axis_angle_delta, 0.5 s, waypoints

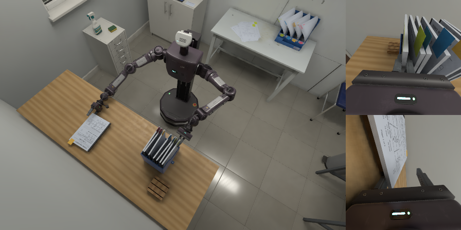R 809 -528 828, 98 -4 -17, 17 -1 99, 73. L 748 292 1026, 92 -15 -38, -15 -99 3, 9. Base. Camera 1116 398 2256, -41 -18 -89, -46 89 3

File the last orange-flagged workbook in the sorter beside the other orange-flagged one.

right position: 0.0 -0.1 0.0; rotation: -0.93 -0.36 0.03 0.4; gripper: 2.1
left position: 0.0 0.0 0.0; rotation: 0.17 -0.98 0.13 0.1; gripper: 2.4
base: 0.0 0.0 0.0
